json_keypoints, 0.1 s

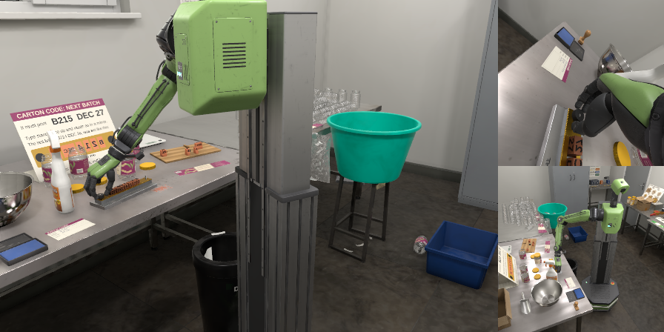R 279 -502 47, 12 -17 -98, 96 26 8, 25, tips 15 27 124, 24 66 125, 6 66 125, -10 40 66. Base. Camera 450 919 614, -44 -83 -33, -88 47 -1
{"arm": {"points": [264.4, -481.3, 164.5, 257.6, -507.6, 45.5, 300.6, -496.0, 48.9], "thumb": [14.6, 26.5, 124.2], "index": [23.7, 66.3, 125.4], "middle": [6.2, 66.1, 124.7], "ring": [-10.0, 40.2, 65.5]}, "base": [0.0, 0.0, 0.000]}

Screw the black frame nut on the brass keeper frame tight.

{"arm": {"points": [264.7, -482.0, 164.4, 258.4, -507.6, 45.3, 299.9, -496.5, 48.6], "thumb": [14.7, 28.6, 124.2], "index": [23.7, 64.2, 125.4], "middle": [6.2, 64.6, 125.2], "ring": [-10.0, 40.4, 65.9]}}
